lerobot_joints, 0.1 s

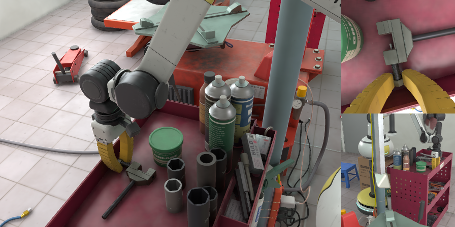R joints -31 65 151 0 90 5, 551 307 674, 0 0 -100, -44 90 0, 16. Torso joints 79. Camera -25 482 1295, 68 -39 -62, -54 -84 -6
{"j1.pos": -30.5, "j2.pos": 64.7, "j3.pos": 151.1, "j4.pos": -0.1, "j5.pos": 90.1, "j6.pos": 4.6, "grip.pos": 14, "t1.pos": 79.2}

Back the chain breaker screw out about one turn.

{"j1.pos": -31.3, "j2.pos": 62.6, "j3.pos": 149.2, "j4.pos": -2.0, "j5.pos": 92.0, "j6.pos": 6.6, "grip.pos": 9, "t1.pos": 79.3}
